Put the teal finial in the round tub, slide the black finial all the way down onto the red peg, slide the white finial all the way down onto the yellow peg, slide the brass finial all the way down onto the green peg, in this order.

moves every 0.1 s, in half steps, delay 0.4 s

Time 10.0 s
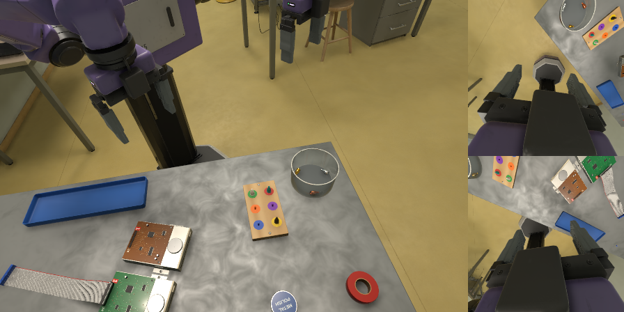C550 R451582340500600500428500431094e370524364 L531583395500600500428500431094e490515467

hold
R504504500
R513512501499498497491
R530526503496494494500 L500500500
R548542505493490490490
R570560506491486487500
R588574509490482484490
R599586510489480482500e559530476
R605590511487480481490e564536476
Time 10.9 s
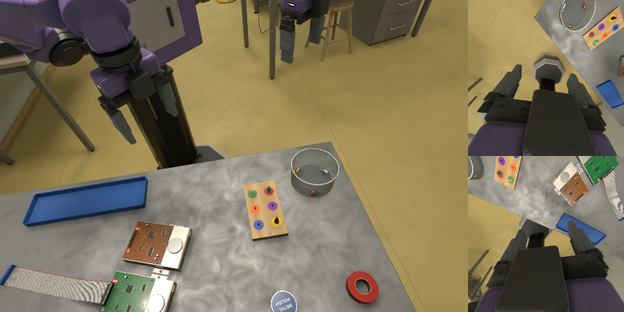C550 R454584340502600499429500429075e371525363 L531583395500600500428500431094e490515467

R608592510486480478500
R610592510486478478490
R609592512486478478500
R609592512486478478490
R609592512486478478500
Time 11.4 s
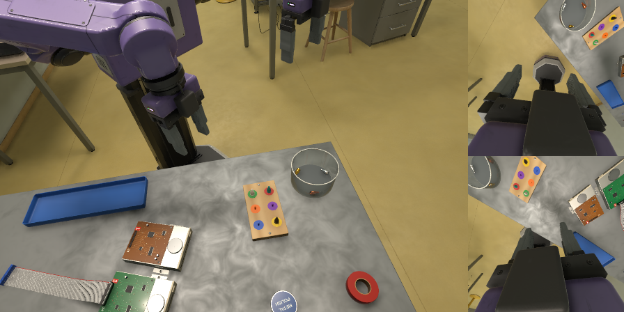C550 R471599341512599492438502421055e382529360 L531583395500600500428500431094e490515467

R609592512488478479491e579556496
R601592511488480479500e576562497
R590594510489482482500e571564499
R571592508491486485500
R552588506494490489500
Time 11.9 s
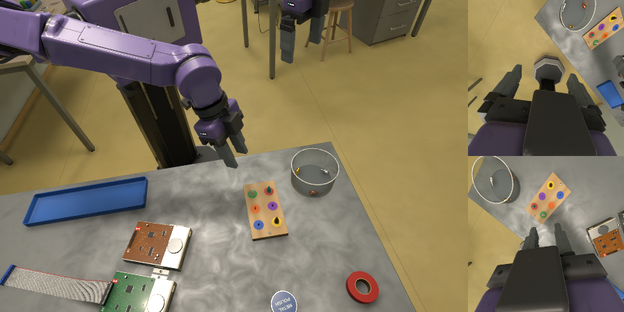C550 R493618343527595486451501413026e397537357 L531583395500600500428500431094e490515467

R531574503495494491500
R516556503
R506534501
hold
hold
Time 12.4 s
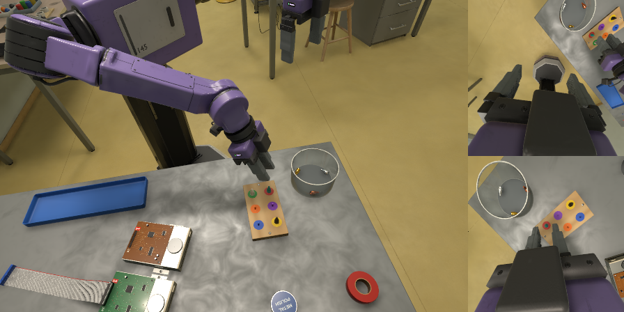C550 R508636345537591484460500408026e411549358 L531583395500600500428500431094e490515467

R500502500500500500500
hold
hold
hold
hold
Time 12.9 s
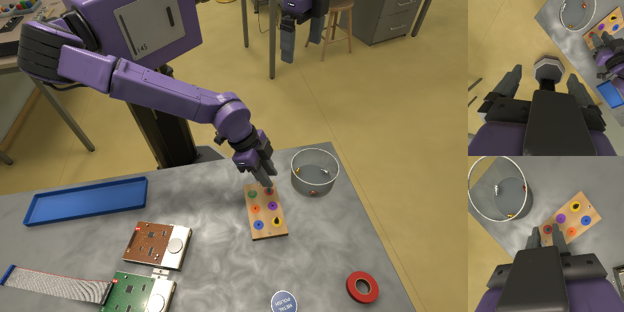C550 R509642345539591483461500408026e414552358 L531583395500600500428500431094e490515467

hold
R500506500
R500516500
R502534501
R502548501e512530499
R502556501
R500554500
R500540500
R500526500
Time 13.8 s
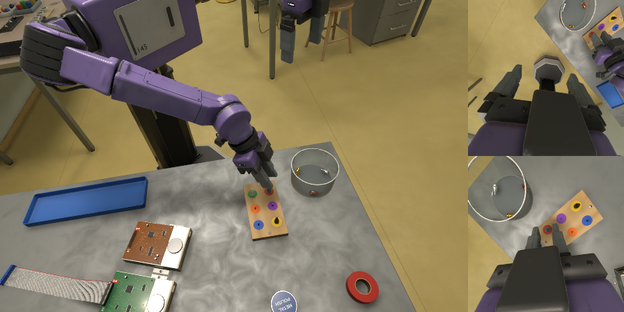C550 R510644345539591484461500408026e415553358 L531583395500600500428500431094e490515467

R500514500
R500508500
hold
hold
hold
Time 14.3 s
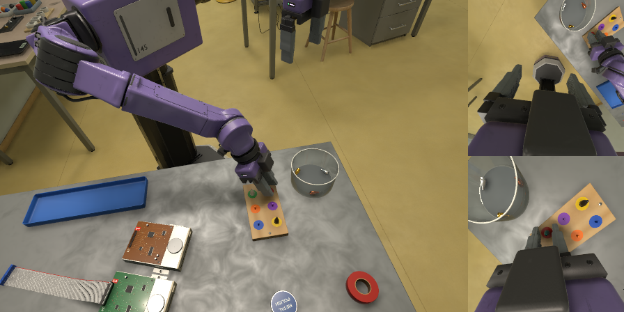C550 R510653345539591484461500408026e417559358 L531583395500600500428500431094e490515467

R500498500500500500474
hold
hold
hold
hold
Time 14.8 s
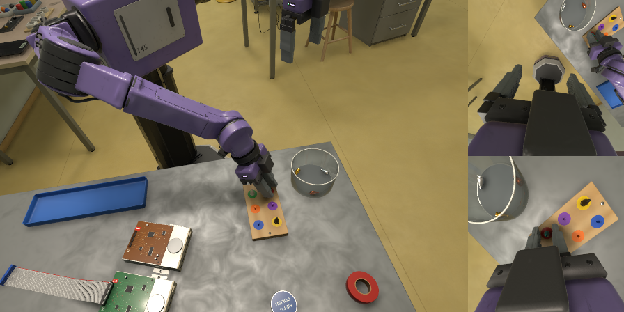C550 R510654345539591484461500408026e418559358 L531583395500600500428500431094e490515467

hold
R500496500
R500490500
R500480500
R502468501
R509450504
R521434507
R542424515e511480514
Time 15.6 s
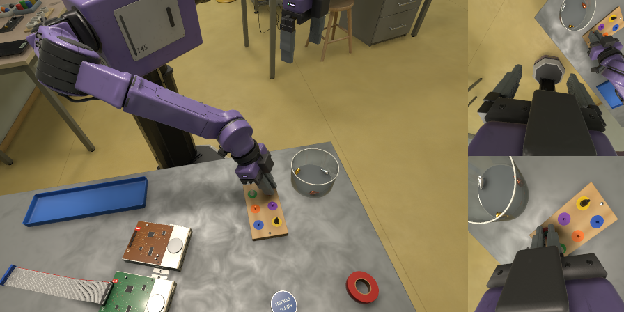C550 R510654345539591484461500408011e417559358 L531583395500600500428500431094e490515467

R564426523e531496523
R590440528
R608460534
R613482536
R608496534
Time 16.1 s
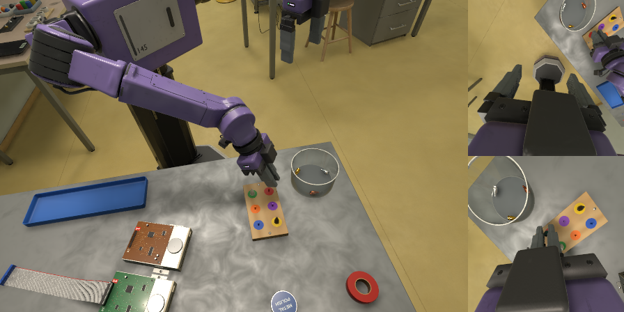C550 R513644346539591483461500408011e417555359 L531583395500600500428500431094e490515467

R586502528
R561504521
R534502513
hold
hold
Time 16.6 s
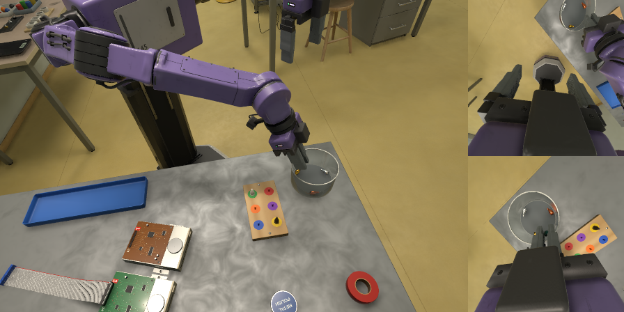C550 R532636352538591484461500408011e431562370 L531584395500600500428500431094e490515467

hold
hold
R500512500
R500524500
R500550500
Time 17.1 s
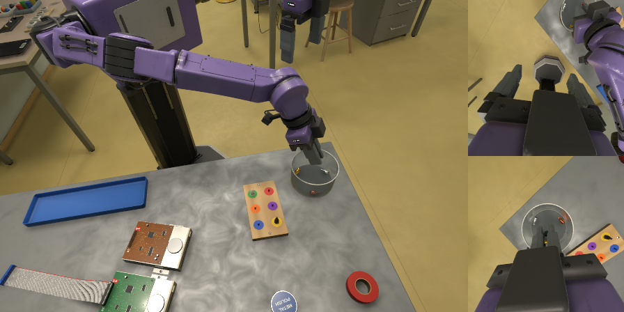C550 R540636355539591484461500408011e438568377 L531583395500600500428500431094e490515467

R501570498
R500582500
R502584501
R500570500
R500552500
R500532500
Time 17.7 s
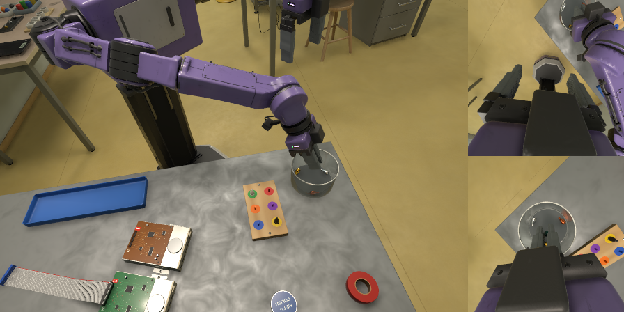C550 R540643354539591484461500408011e439572379 L531583395500600500428500431094e490515467

R500518500
hold
hold
hold
R500500500500500500511
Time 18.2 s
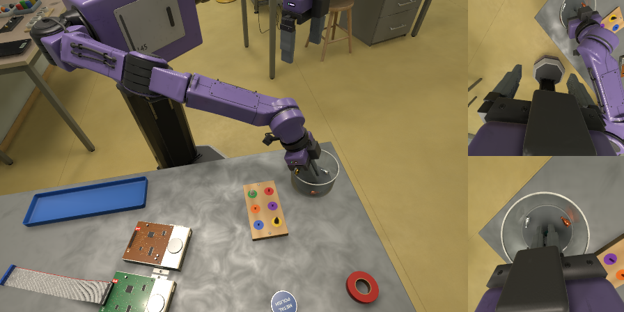C550 R540656354539591484461500408011e441582383 L531583395500600500428500431094e490515467

hold
hold
hold
hold
hold
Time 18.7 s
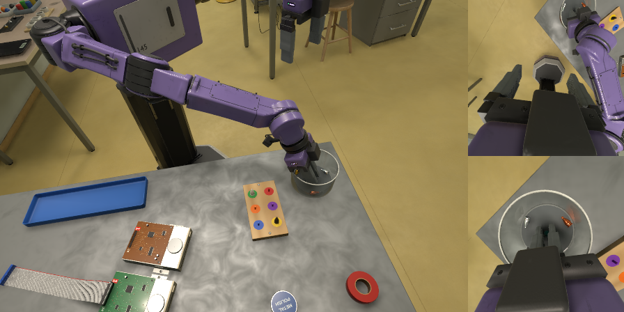C550 R540657354539591484461500408022e441583384 L531583395500600500428500431094e490515467

R500486500
R500470500
R500438500e489456471
R496412498
R488396488501500503500
R475400473502502505500
R452430447505502513500
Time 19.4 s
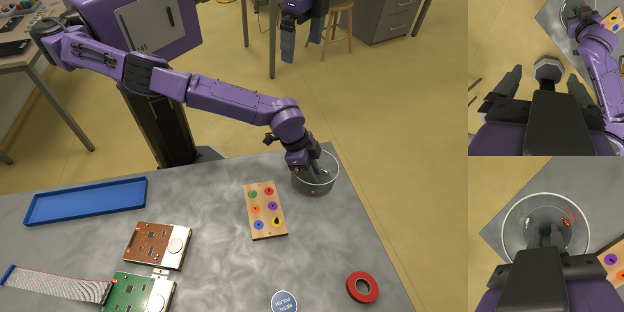C550 R541655354539591483461500408022e441582383 L531583395500600500428500431094e490515467

R431462425509504519500
R414492404511504520500
R407512396509504519504
R404526392507502514500
R409538397e451518444
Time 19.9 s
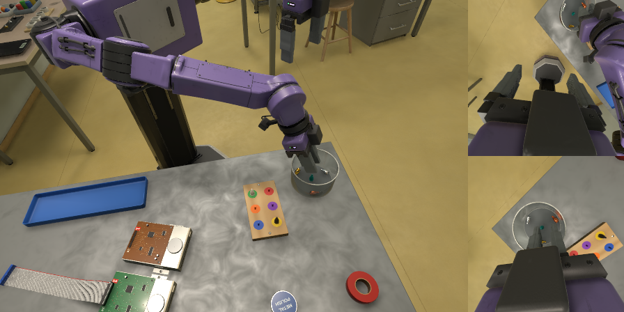C550 R536637349536592484460500408022e437569375 L531583395500600500428500431094e490515467

R425552413502502505500
R444562435
R465568460
R483566479
R493552492
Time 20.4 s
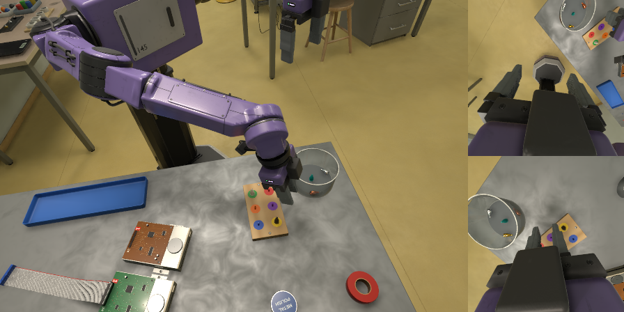C550 R518641329526596488458500409026e428569366 L531583395500600500428500431094e490515467

R499534497
R500518500
R500508500
hold
hold
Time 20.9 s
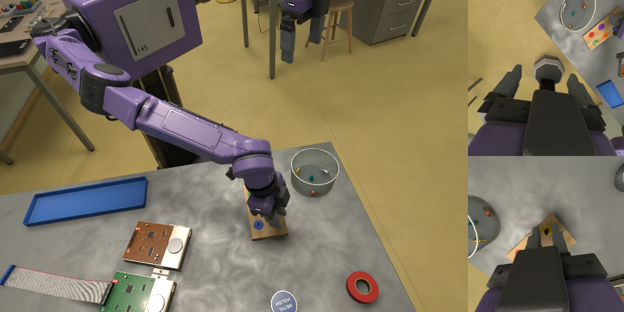C550 R513653322525596488458500409026e426576363 L531583395500600500428500431094e490515467

hold
R500500500500500500474
hold
hold
hold
hold
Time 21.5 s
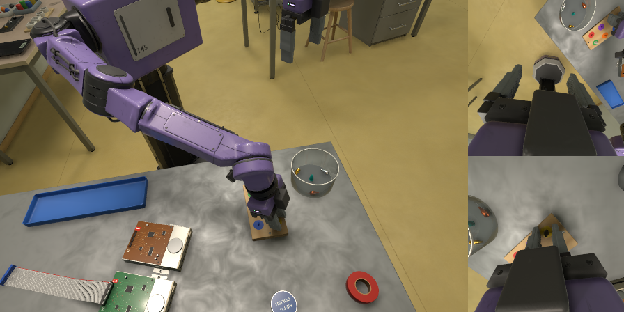C550 R513654322525596488458500409026e426578364 L531583395500600500428500431094e490515467

hold
R500494500
R500490500
R498480499
R499470502
R498456510
R498448523
R494454552e469446477
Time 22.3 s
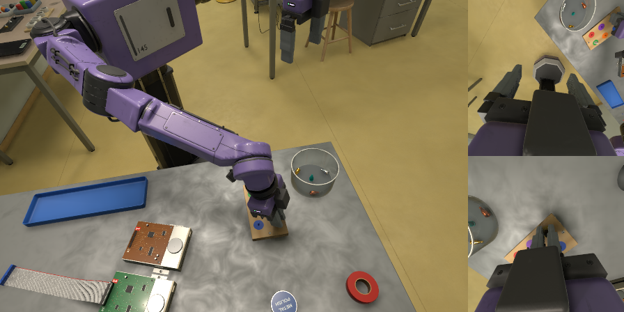C550 R513654322525596488458500409011e426577363 L531583395500600500428500431094e490515467

R489466576e466442478
R487484600
R485500605
R486520588
R491532564
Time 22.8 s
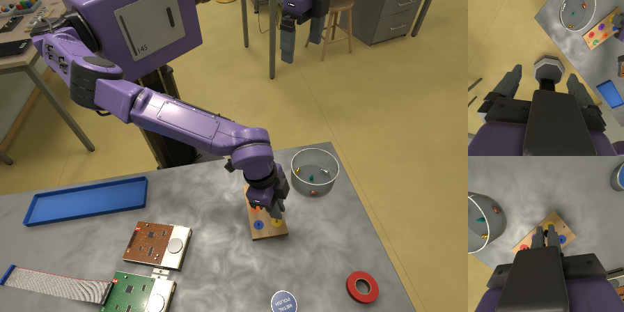C550 R512646325525596488457499409011e423570361 L531583395500600500428500431094e490515467

R494536537
R497530516
R499520506
hold
hold
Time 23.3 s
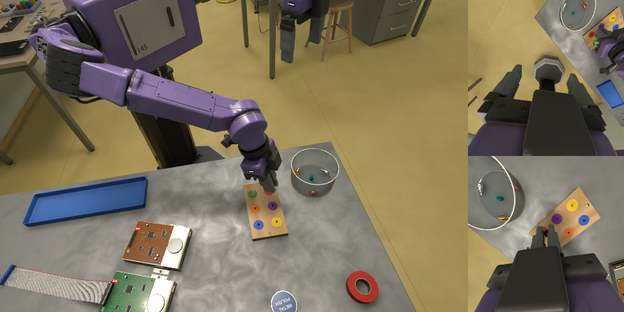C550 R510646343525596488457499409011e419561359 L531583395500600500428500431094e490515467

hold
hold
R500502500
R500504500
R500506500
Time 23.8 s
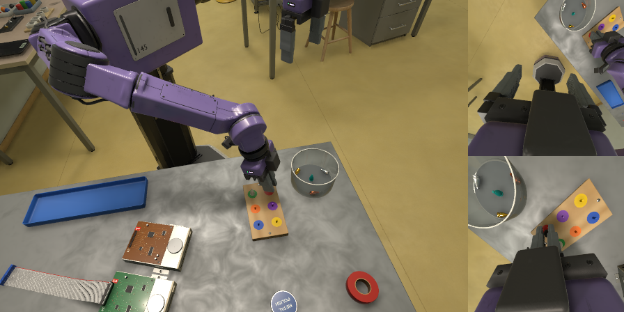C550 R510651345525596488458500409011e420562360 L531583395500600500428500431094e490515467

R498506499
R500506500
R500506500
R500508500
R500510500
R500512500
R500514500
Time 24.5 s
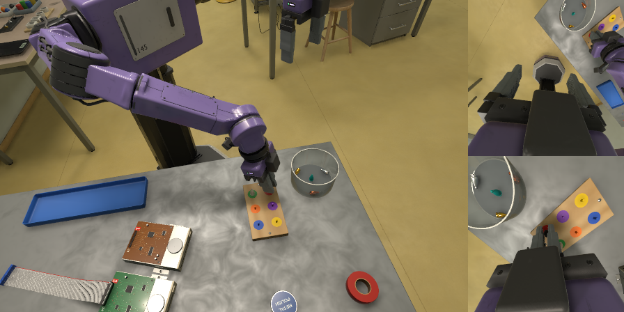C550 R510652345525596488458500409011e420563360 L531583395500600500428500431094e490515467

R500512500
hold
hold
hold
R500500500500500500513
